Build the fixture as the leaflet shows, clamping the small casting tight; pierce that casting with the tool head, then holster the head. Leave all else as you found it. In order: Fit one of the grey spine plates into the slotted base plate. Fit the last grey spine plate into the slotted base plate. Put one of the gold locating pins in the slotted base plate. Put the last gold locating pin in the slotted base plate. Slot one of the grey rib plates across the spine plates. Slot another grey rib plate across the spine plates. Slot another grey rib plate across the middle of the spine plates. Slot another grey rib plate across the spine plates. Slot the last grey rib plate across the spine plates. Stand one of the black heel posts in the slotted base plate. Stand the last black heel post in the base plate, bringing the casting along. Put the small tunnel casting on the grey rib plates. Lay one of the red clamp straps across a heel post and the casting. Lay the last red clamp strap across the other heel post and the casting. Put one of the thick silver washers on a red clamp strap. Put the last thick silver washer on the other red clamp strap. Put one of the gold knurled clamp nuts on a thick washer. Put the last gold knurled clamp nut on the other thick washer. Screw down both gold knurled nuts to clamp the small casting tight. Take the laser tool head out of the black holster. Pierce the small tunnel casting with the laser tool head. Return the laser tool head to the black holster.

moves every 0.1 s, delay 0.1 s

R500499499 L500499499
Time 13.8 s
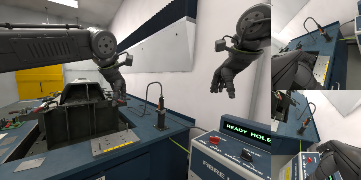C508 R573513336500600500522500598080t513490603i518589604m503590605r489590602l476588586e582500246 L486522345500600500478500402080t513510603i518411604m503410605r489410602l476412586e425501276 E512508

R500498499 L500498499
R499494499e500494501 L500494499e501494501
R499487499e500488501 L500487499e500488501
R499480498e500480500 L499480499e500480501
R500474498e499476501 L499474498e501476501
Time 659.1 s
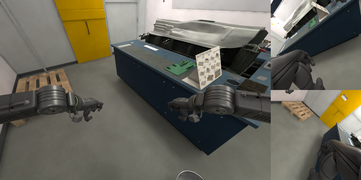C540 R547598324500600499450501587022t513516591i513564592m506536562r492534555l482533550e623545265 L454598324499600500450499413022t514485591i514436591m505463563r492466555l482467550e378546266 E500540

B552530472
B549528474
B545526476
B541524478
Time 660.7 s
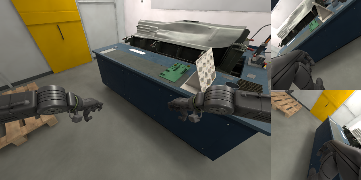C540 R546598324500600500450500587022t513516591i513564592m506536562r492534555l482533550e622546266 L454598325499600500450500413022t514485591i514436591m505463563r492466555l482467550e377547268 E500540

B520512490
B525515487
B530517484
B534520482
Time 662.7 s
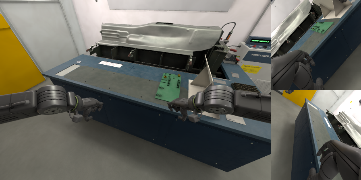C540 R547598324500600500450500587022t513516591i513564592m506536562r492534555l482533550e623545265 L454598324499600500450500413022t514485591i514436591m505463563r492466555l482467550e378547267 E500540

B562535467
B560534469
B558533470
B556531471
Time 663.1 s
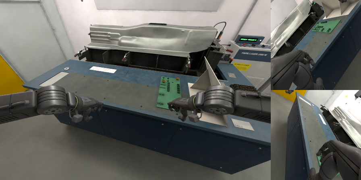C540 R547598324500600499450500587022t513516591i513564592m506536562r492534555l482533550e623545265 L454598324499600500450500413022t514485591i514436591m505463563r492466555l482467550e378547267 E500540

B553530472
B550528474
B547527476
B543525478
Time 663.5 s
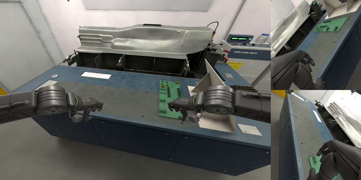C540 R547598324500600499450500587022t513516591i513564592m506536562r492534555l482533550e623545265 L454598324499600500450499413022t514485591i514436591m505463563r492466555l482467550e378547266 E500540

B539522479
B534519481
B530517484
B526515487
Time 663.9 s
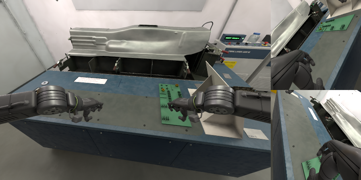C540 R547598324500600499450500587022t513516591i513564592m506536562r492534555l482533550e623545265 L454598324499600500450499413022t514485591i514436591m505463563r492466555l482467550e378547266 E500540

B521513489
B516510491
B511506494
B506503497
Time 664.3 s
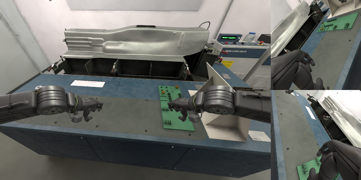C540 R547598323500600499450501587022t513516591i513564592m506536562r492534555l482533550e624545264 L454598324499600500450499413022t514485591i514436591m505463563r492466555l482467550e378547266 E500540

hold
hold
hold
hold
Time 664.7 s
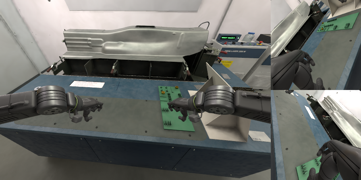C540 R547598324500600500450500587022t513516591i513564592m506536562r492534555l482533550e623546265 L454598324499600500450500413022t514485591i514436591m505463563r492466555l482467550e377547267 E500540

hold
B503502501
B511507505
B524515510
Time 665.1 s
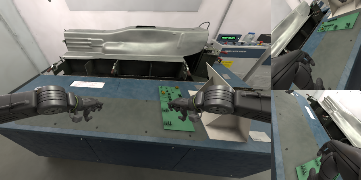C540 R546598324500600500450500587022t513516591i513564592m506536562r492534555l482533550e622546267 L454598325499600500450500413022t514485591i514436591m505463563r492466555l482467550e377547268 E500540

B536522515
B544527518
B548530520
B547530520
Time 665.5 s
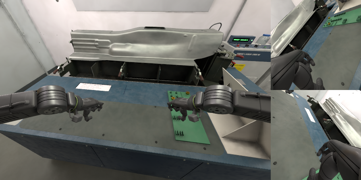C540 R547598324500600499450501587022t513516591i513564592m506536562r492534555l482533550e623545265 L454598325499600500450499413022t514485591i514436591m505463563r492466555l482467550e378547266 E500540

B542527518
B533521514
B522513509
hold
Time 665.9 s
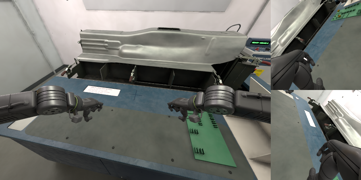C540 R547598323500600499450501587022t513516591i513564592m506536562r492534555l482533550e624545263 L455598324500600500450499413022t514485591i514436591m505463563r492466555l482467550e379546265 E500540

hold
hold
hold
hold
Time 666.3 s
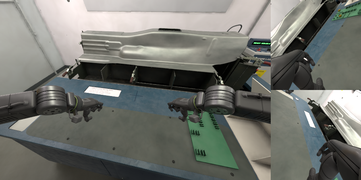C540 R547598324500600500450500587022t513516591i513564592m506536562r492534555l482533550e622546266 L454598324499600500450500413022t514485591i514436591m505463563r492466555l482467550e377547267 E500540

hold
hold
hold
R514502510
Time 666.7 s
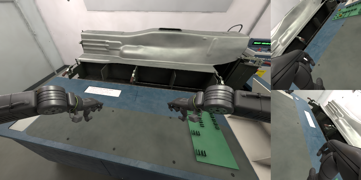C540 R547598324500600499450500587022t513516591i513564592m506536562r492534555l482533550e623545265 L454598324499600500450499413022t514485591i514436591m505463563r492466555l482467550e378547267 E500540

R527505523
R540508534 L500500500
R546509538500501500500
R549509541
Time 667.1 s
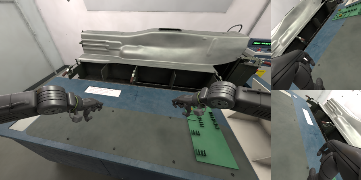C540 R558600334500600499450501587022t513516591i513564592m506536562r492534555l482533550e624548263 L454598324499600500450500413022t514485591i514436591m505463563r492466555l482467550e378547267 E500540

R550509541
R550509542
R550509542e495501512
R550509543502501499500e493501516
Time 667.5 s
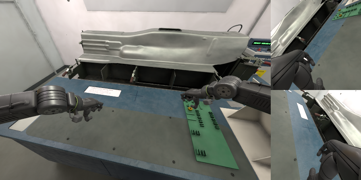C540 R575604348499600498450501587022t513516591i513564592m506536562r492534555l482533550e623549264 L454598324499600500450500413022t514485591i514436591m505463563r492466555l482467550e378547267 E500540

R549510542e491501519
R547516539
R542524535501501500500
R530535525
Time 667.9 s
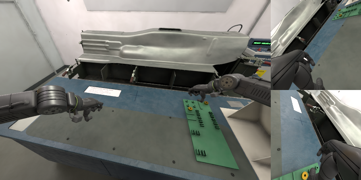C540 R591609362499600499451500587022t513516591i513564592m506536562r492534555l482533550e620551272 L454598324499600500450500413022t514485591i514436591m505463563r492466555l482467550e377547267 E500540

R518544516
R508546507501501499500
R502541502
R499527499
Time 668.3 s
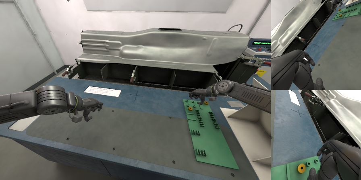C540 R596624366500600499452500588022t513516591i513564592m506536562r492534555l482533550e617557277 L454598324499600500450499413022t514485591i514436591m505463563r492466555l482467550e377546266 E500540

R499513499
R499504499
hold
hold
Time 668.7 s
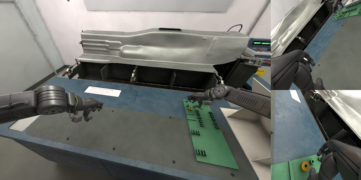C540 R596628366500600500452500588022t513516591i513564592m506536562r492534555l482533550e617559277 L454598324499600500450500413022t514485591i514436591m505463563r492466555l482467550e377547267 E500540

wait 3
R498498499
hold
R498499499
hold
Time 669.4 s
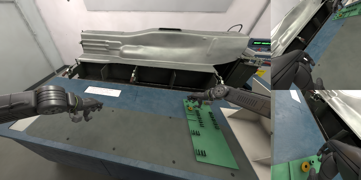C540 R596628366500600500452500588022t513516591i513564592m506536562r492534555l482533550e617559277 L454598324499600500450499413022t514485591i514436591m505463563r492466555l482467550e377547267 E500540

hold
hold
R500510499
R500521499500499500500e495509506
R500527499e493510509
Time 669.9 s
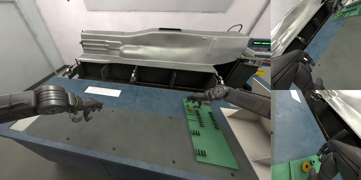C540 R596629366500600500452500588022t513516591i513564592m506536562r492534555l482533550e617559277 L454598324499600500450500413022t514485591i514436591m505463563r492466555l482467550e377547267 E500540

R501526499e493511509
R500524499
R500521499
R500514499
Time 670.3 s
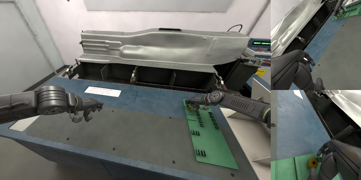C540 R596640366500600500451500587022t513516591i513564592m506536562r492534555l482533550e614564280 L454598324499600500450499413022t514485591i514436591m505463563r492466555l482467550e377547267 E500540

hold
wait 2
Rt501503500i501497500
Rt501506500i501495500
Ri501495500
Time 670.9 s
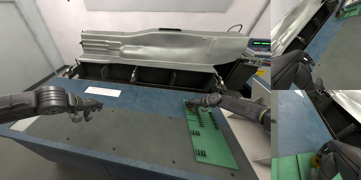C540 R596642366500600500451500587020t514517591i514562592m506536562r492534555l482533550e614565280 L454598324499600500450499413022t514485591i514436591m505463563r492466555l482467550e377547267 E500540

Ri500495500
Ri500495500
Rt500496499i500499499
Rt500499498i501498498l500500499
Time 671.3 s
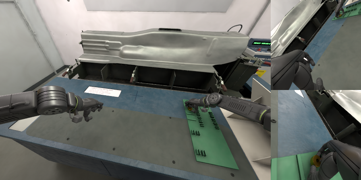C540 R596642366500600500451500587013t514521591i514557592m506536562r492534555l482533550e614565280 L454598324499600500450499413022t514485591i514436591m505463563r492466555l482467550e377547267 E500540

Rt500503498i501496498m500500498r500500497l500500498
Rt500505499i501495499m500500497
Rl501500498
Rt500504499i500494498m500500497r500500498l501500498
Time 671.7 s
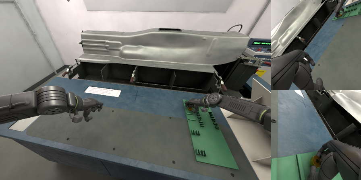C540 R596642366500600500451500587013t514521590i515556591m506536560r492534553l482533548e614565280 L454598324499600500450499413022t514485591i514436591m505463563r492466555l482467550e377547267 E500540

Ri501494498r500500498
Rt500504499m500500497r500500498l500500498
Rr500500498l500500498
hold
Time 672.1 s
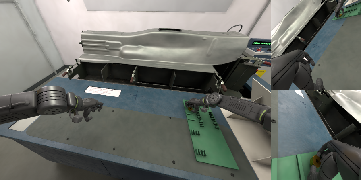C540 R596642366500600500451500587012t514521590i515556592m506536557r492534551l483533546e614565280 L454598324499600500450499413022t514485591i514436591m505463563r492466555l482467550e377547267 E500540

R499492499m500500498r499500498l500500498
R500479499 L499499500
R498464498 L499499500500500499500
R495453494m500501498r500501499l500501499
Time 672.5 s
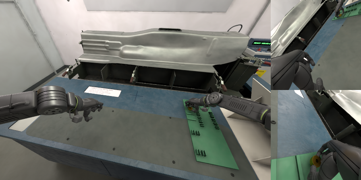C540 R596639366500600500451500587012t514521591i515556592m506536555r492534549l482533544e614564280 L454598324499600500450499413022t514485591i514436591m505463563r492466555l482467550e377547266 E500540

R485451487
R474456476
R462463467e513477477
R455468461e512480477
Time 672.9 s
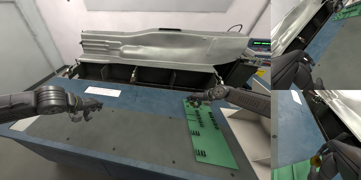C540 R590623361500600500451500587013t514521591i515556592m506537553r492535548l482534543e620554272 L454598325500600500450500413022t514485591i514436591m505463563r492466555l482467550e377547266 E500540

R452471458r500501499l500501499e510484479
R451473457
R451473457
R451474456499499500500
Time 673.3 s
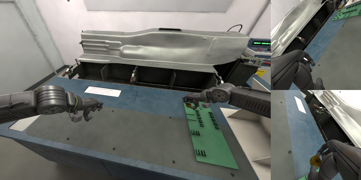C540 R574613348500600501451500587012t514521591i515556592m506537553r492535547l482535542e623549265 L454598325500600500450500413022t514485591i514436591m505463563r492466555l482467550e377547266 E500540

R451474456
R450474457
R452474458
R455476461
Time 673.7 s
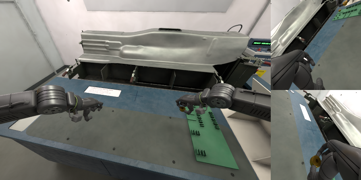C540 R558604334501600501451500587012t514521591i515556592m506537553r492536547l482535542e624548263 L454598325500600500450500413022t514485591i514436591m505463563r492466555l482467550e377547266 E500540

R465482469e495489509
R479489481e497491506
hold
hold
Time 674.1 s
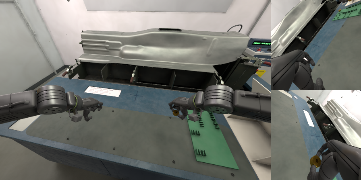C540 R547598325501600500451500587012t514521591i515556592m506537553r492536547l482535542e623545265 L454598325500600500450500413022t514485591i514436591m505463563r492466555l482467550e378547267 E500540

hold
hold
hold
B498497494
B495491483
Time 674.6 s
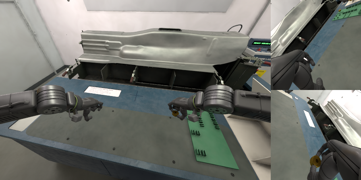C540 R547598324500600500451500587012t514521591i515556592m506537553r492536547l482535542e623545265 L454598325500600500450500413022t514485591i514436591m505463563r492466555l482467550e377547266 E500540

B491485470
B488479459
B485474449
B482470440
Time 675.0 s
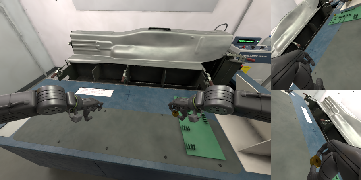C540 R547598324500600500451500587012t514521591i515556592m506537553r492536547l482535542e626545261 L455598324500600500450500414022t514485591i514436591m505463563r492466555l482467550e381547268 E500540

B479467433
B477464427
R500499498501500500500 B476462424
B475462422
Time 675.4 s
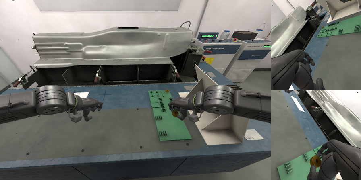C540 R547598324500600500451500587012t514521591i515556592m506537553r492536547l482535542e626545260 L454598324500600500450500413022t514485591i514436591m505463563r492466555l482467550e381547268 E500540

B475462423
B477463425
B478466430
B480469437
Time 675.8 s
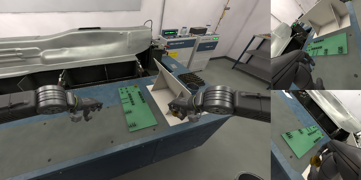C540 R546598324500600501451500587012t514521591i515556592m506537553r492536547l482535542e625545261 L454598325500600500450500413022t514485591i514436591m505463563r492466555l482467550e380547268 E500540

B483473446
B487478456
B490483466
R498499500 B494489478
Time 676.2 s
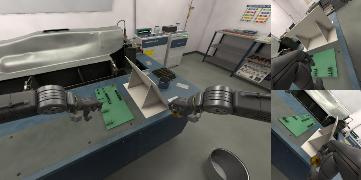C540 R546598324500600501451499587012t514521591i515556592m506537553r492536547l482535542e622545266 L454598325500600500450500413022t514485591i514436591m505463563r492466555l482467550e377547267 E500540

B498495490
B505496499
B516492502
B528486502
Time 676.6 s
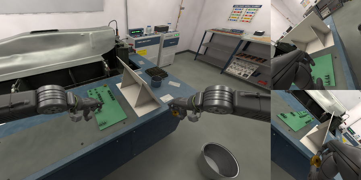C540 R547598325500600501451500587012t514521591i515556592m506537553r492536547l482535542e624545268 L454598325500600500450500413022t514485591i514436591m505463563r492466555l482467550e379547269 E500540

B539481503
B547476503
B553473503
B555472504
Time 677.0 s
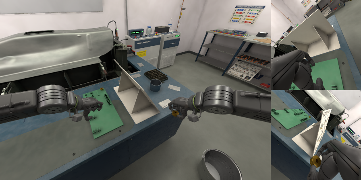C540 R547598325500600500451500587012t514521591i515556592m506537553r492536547l482535542e624545269 L454598325500600500450500413022t514485591i514436591m505463563r492466555l482467550e379547270 E500540

B555472504
B552474504
B546477503
B537481502
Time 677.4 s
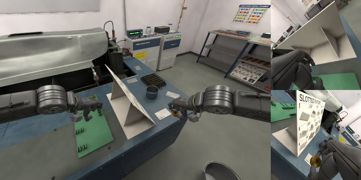C540 R546598324500600500451500587012t514521591i515556592m506537553r492536547l482535542e623545267 L454598324500600500450500413022t514485591i514436591m505463563r492466555l482467550e378547268 E500540

B527486501
B515493501
hold
hold
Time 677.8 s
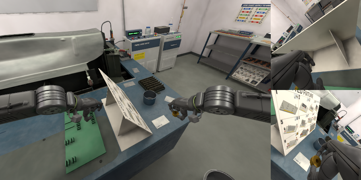C540 R546598323500600500451500587012t514521591i515556592m506537553r492536547l482535542e622545264 L454598324500600500450499413022t514485591i514436591m505463563r492466555l482467550e376547265 E500540

hold
hold
hold
hold
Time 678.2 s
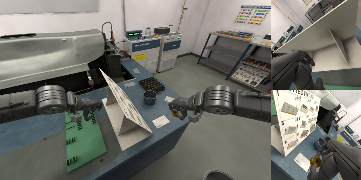C540 R547598324500600500451500587012t514521591i515556592m506537553r492536547l482535542e623545266 L454598325500600500450500413022t514485591i514436591m505463563r492466555l482467550e378547267 E500540

hold
Ri501493497r500501500
hold
hold
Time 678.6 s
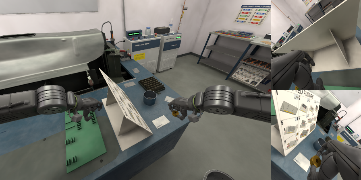C540 R547598324500600500451500587012t514521591i515556592m506537553r492536547l482535542e623545266 L454598325500600500450500413022t514485591i514436591m505463563r492466555l482467550e377547267 E500540

L489502514500495500500
L477505528500489500500
L466508542500484500500
L461509549500482500500
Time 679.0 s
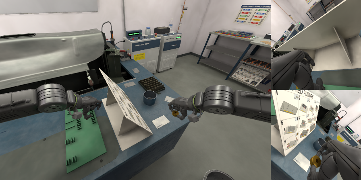C540 R547598324500600500451500587012t514521591i515556592m506537553r492536547l482535542e623545266 L450599331500600499456500410022t514485591i514436591m505463563r492466555l482467550e378547267 E500540

L459509552501481500500
L458509553501481501500e508499516
L458510553501480501500e510498519
L458509553501480501500e513498523
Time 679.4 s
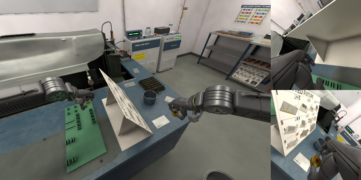C540 R547598324500600500451500587012t514521591i515556592m506537553r492536547l482535542e623545265 L436602348501600499477499403022t514485591i514436591m505463563r492466555l482467550e380548272 E500540

L458509553501480501500
L458511553501480501500
L460516550501481501500
L464524545502483501500
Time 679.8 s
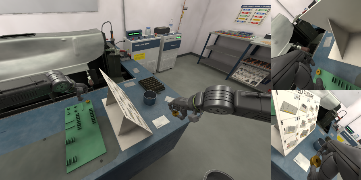C540 R547598324500600500451500587012t514521591i515556592m506537553r492536547l482535542e623545265 L424605365501600499497499400022t514485591i514436591m505463563r492466555l482467550e384548278 E500540

L473535533502488501500
L483544521502492501500e516517520
L492546510e512516515
L497542503
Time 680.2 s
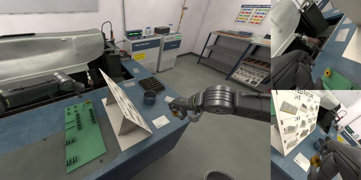C540 R547598324500600500451500587012t514521591i515556592m506537553r492536547l482535542e623545265 L413618378500600499514499401022t514485591i514436591m505463563r492466555l482467550e391553287 E500540

L499529500
hold
hold
L500500499500500500500
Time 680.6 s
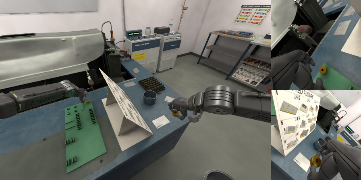C540 R547598324500600500451500587012t514521591i515556592m506537553r492536547l482535542e623545265 L413628379500600500514500401022t514485591i514436591m505463563r492466555l482467550e392557289 E500540

hold
hold
hold
L500506505
